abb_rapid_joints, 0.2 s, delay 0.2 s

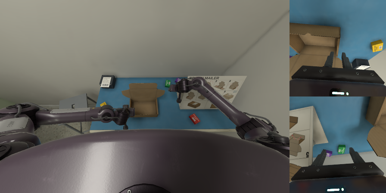R joints 21 45 -38 97 -50 -52 97, 526 -249 147, 44 -4 -90, 9 100 0, 76. L joints 46 49 -99 120 -18 -68 112, 377 112 135, 53 -1 -85, 2 100 0, 26. Torso joints 906. Base. Camera 119 -3 798, 48 -1 -88, -2 -100 0
T_ROB_R: MoveAbsJ [20.5,45.4,-37.6,97.3,-50.3,-51.8,96.8], vmax, fine, tool0;
T_ROB_R: g_MoveTo 76.0;
T_ROB_L: MoveAbsJ [46.1,49.2,-99.3,119.7,-17.7,-67.8,112.0], vmax, fine, tool0;
T_ROB_L: g_MoveTo 25.9;
Set_torso [905.7];
Set_base [0.0,0.0,0.0];

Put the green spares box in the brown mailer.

T_ROB_R: MoveAbsJ [31.2,35.5,-46.9,77.7,-34.5,-50.6,88.2], vmax, fine, tool0;
T_ROB_L: MoveAbsJ [46.1,49.3,-99.4,119.9,-17.7,-67.9,112.0], vmax, fine, tool0;
Set_torso [904.8];
Set_base [0.1,0.0,0.0];
